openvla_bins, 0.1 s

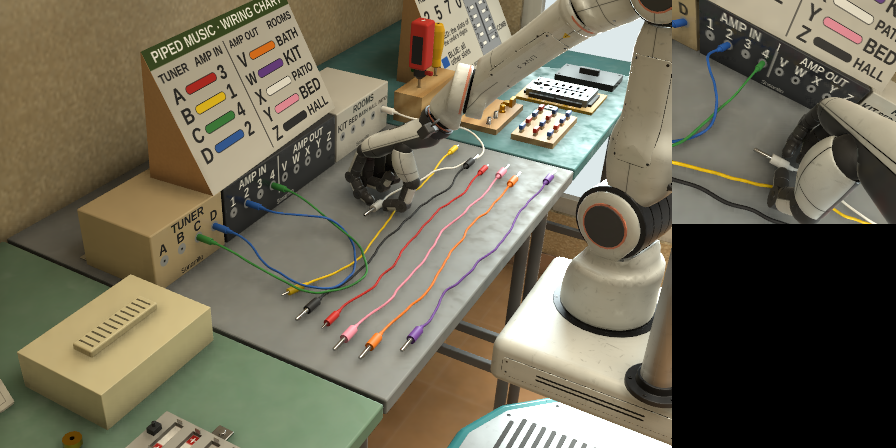R 81 -30 1590, -11 91 40, -82 -31 48, 7, tips 25 46 154, 25 87 156, 9 61 105, -14 57 94, -30 55 84. Base. Camera 800, 0 -85 -52

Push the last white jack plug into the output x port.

128 128 128 128 128 128 12 128 129 128 128 127 128 128 128 128 128 128 128 128 128 128 128 128 128
